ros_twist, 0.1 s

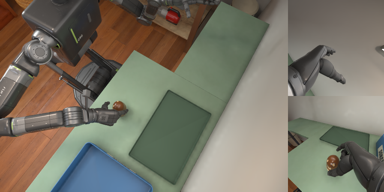R 394 -229 116, -7 60 -80, 99 12 0, 56, tips 15 -1 125, 15 95 126, 6 45 69, -10 41 61, -21 40 55. L 543 209 409, 79 -59 17, -53 -80 -29, 96, tips 15 12 123, 21 -106 124, 4 -106 125, -13 -107 122, -28 -104 102. Base. Camera 620 -380 986, -16 28 -95, 87 49 0

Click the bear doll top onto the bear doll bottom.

right_twist: {linear: {x: 0.059, y: -0.122, z: 0.120}, angular: {x: 0.00, y: 0.00, z: 0.00}}
right_gripper: {position: 0.059}
right_thumb: {thumb_x: 0.000, thumb_y: 0.000, thumb_z: 0.000}
right_index: {index_x: 0.000, index_y: 0.000, index_z: 0.000}
right_middle: {middle_x: 0.000, middle_y: 0.000, middle_z: 0.000}
right_ring: {ring_x: 0.000, ring_y: 0.000, ring_z: 0.000}
right_little: {little_x: 0.003, little_y: -0.005, little_z: 0.016}
left_twist: {linear: {x: 0.000, y: 0.000, z: 0.000}, angular: {x: 0.00, y: 0.00, z: 0.00}}
left_gripper: {position: 0.096}
left_thumb: {thumb_x: 0.000, thumb_y: 0.000, thumb_z: 0.000}
left_index: {index_x: 0.000, index_y: 0.000, index_z: 0.000}
left_middle: {middle_x: 0.000, middle_y: 0.000, middle_z: 0.000}
left_ring: {ring_x: 0.000, ring_y: 0.000, ring_z: 0.000}
left_little: {little_x: 0.000, little_y: 0.000, little_z: 0.000}
cmd_vel: {linear: {x: 0.000, y: 0.000}, angular: {z: 0.00}}
